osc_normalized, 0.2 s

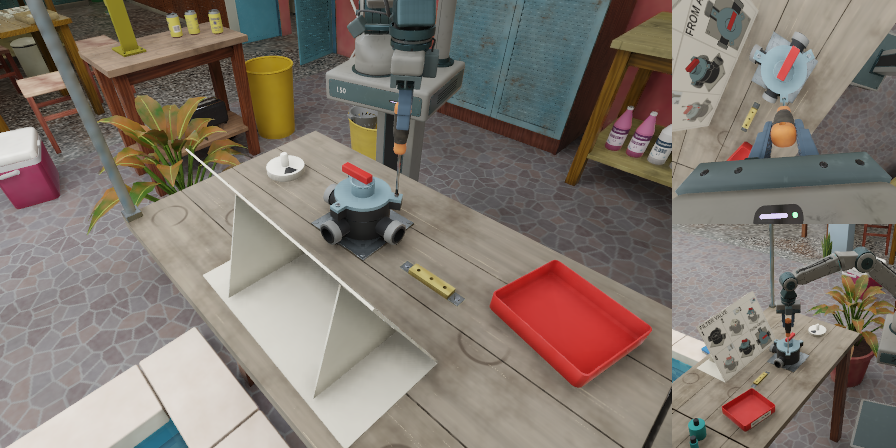R 589 340 264, 0 -1 -100, -93 -36 0, 30. Camera 1201 613 581, -63 -44 -65, -55 83 -3

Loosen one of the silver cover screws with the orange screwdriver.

[0.001, 0.001, 0.000, 0.000, 0.010, 0.719, 0.63]
